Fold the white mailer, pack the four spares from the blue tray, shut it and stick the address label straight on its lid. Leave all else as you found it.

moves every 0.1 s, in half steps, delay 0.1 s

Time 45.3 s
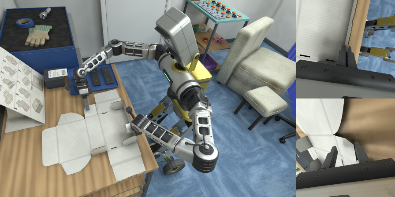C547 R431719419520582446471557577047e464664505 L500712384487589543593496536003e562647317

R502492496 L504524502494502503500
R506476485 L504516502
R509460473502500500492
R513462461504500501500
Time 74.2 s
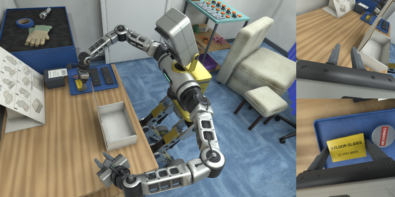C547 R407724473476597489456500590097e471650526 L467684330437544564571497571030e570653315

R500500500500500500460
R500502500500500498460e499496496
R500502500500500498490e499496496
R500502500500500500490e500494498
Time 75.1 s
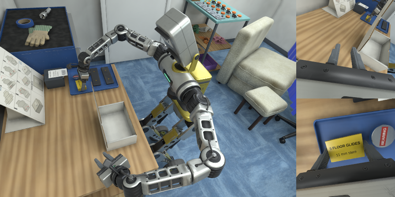C547 R407724473477597489456500590084e471649525 L467684330437544564571497571030e570653315

hold
R500454500
R506412497
R530402484
R556424471500504500500
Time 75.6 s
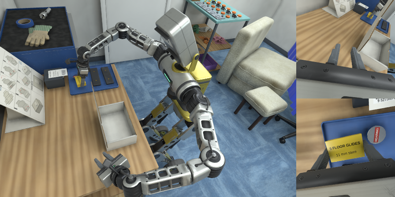C547 R408712472477597489456500590084e472645526 L467684330437544564571497571030e570653315

R576452461500506500500e518464514
R591476453500506500500
R595486452500506500500
R595488450500506498500
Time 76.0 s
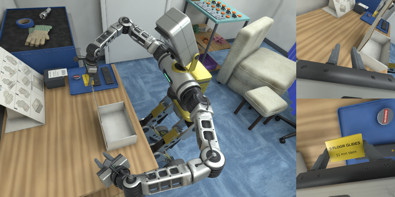C547 R426703463476596490460499592084e476638530 L467684330437544564571497571030e570653315

R592488443500506498500
R583490432500506498500e491470461
R567494418e482470437
R552498406e478472419
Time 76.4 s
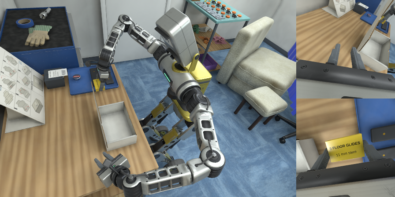C547 R445701450476597491464499593084e475633525 L467684330437544564571497571030e570653315

R543502399498500500500e478478406
R535502398e480486401
R533502397e487490400
R533502395
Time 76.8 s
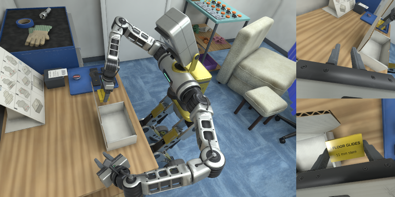C547 R454701428476597491464500593084e471628505 L467684330437544564571497571030e570653315

R533500395
R533500397
R533502397
R533502395e523508398
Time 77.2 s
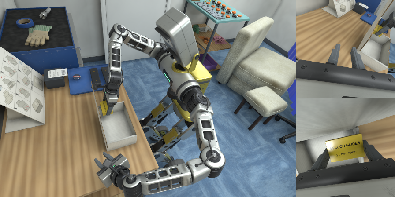C547 R461701405476597491464500593084e471628482 L467684330437544564570497571030e570653315

R533502395
R533500401
R526502425
R515500449
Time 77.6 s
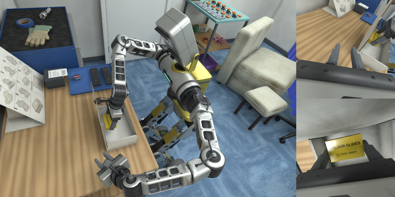C547 R468702386476597491464500593084e477631460 L467684330437544564570497571030e570653315

R505500476
hold
R500498500
R500498500
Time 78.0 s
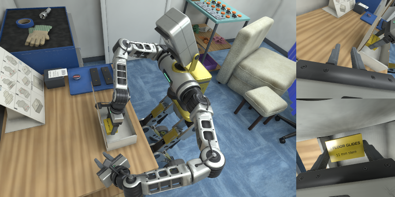C547 R470702379476597491464500593084e479633454 L467684330437544564571497571030e570653315

hold
hold
R500540500
R500580502
R502598502
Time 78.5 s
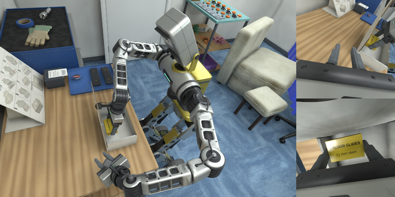C547 R470703379476597490464500593084e479635454 L467684330437544564571497571030e570653315

R502588502
R502564502500498500500
R500534500
R500514500
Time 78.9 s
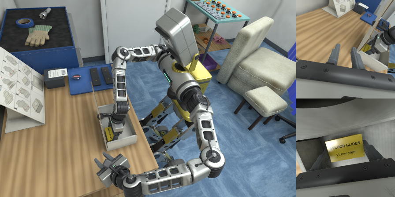C547 R470724379476597491464500593084e477644451 L467684330437544564571497571030e570653315

hold
hold
R500500500500500500500
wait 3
R500500500500500500510
R500500500500500500509
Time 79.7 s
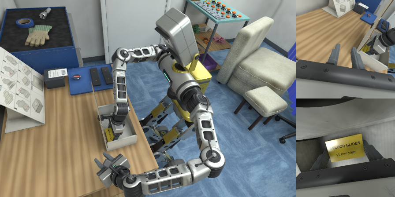C547 R470725379475596491463500593084e477645451 L467684330437544564571497571030e570653315

hold
hold
R500498500
R504464501
R508422503500500498500
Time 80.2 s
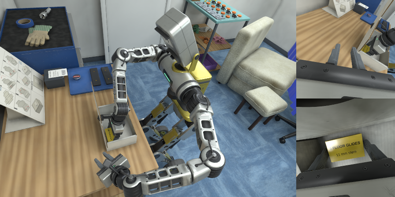C547 R470724379475597491463500593093e478645451 L467684330437544564571497571030e570653315

R506402513
R501404526500502500475
R487430553500508500500
R474464581500512500500
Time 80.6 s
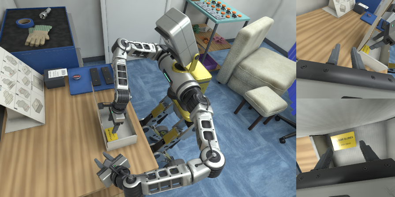C547 R471704383475596491465500593068e477634457 L467684330437544564571497571030e570653315

R466488596500514500500
R463496600500514500500e479478588
R463500600502514498500e485482589
R463500600502514498500e489488589
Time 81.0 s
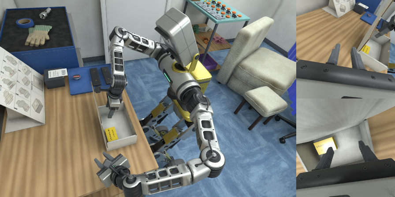C547 R464701404475596493474500597068e472628475 L467684330437544564571497571030e570653315

R463500602502514500500e492494592
R463498600500514500500e498498593
R463500600500514500500e505502591
R463500600502514500500e509504590
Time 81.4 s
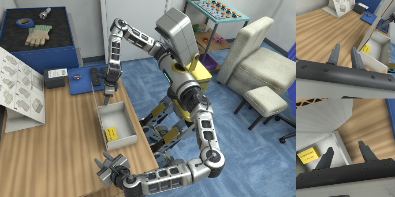C547 R455701426474597495484501599068e471626495 L467684330437544564571497571030e570653315

R461500600502514500500e513508586
R457500597502514500500e517512585
R446502590500516498500e517518573
R433502580500516500500
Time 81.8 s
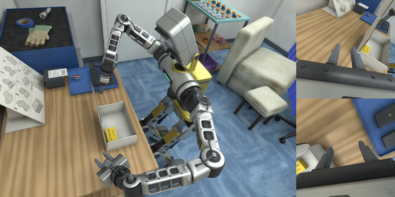C547 R446701448474597498495500600068e473628515 L467684330437544564571497571030e570653315

R424504575502514500500
R420508571502514500500
R419508566500514500500
R417506566500514500500
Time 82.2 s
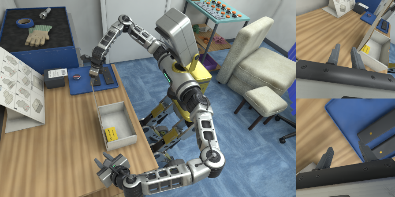C547 R430702464474597501506500600068e475633526 L467684330437544564571497571030e570653315

R417506568502514502500
R417506566502514502500
R417506566500514500500
R417508566500514500500
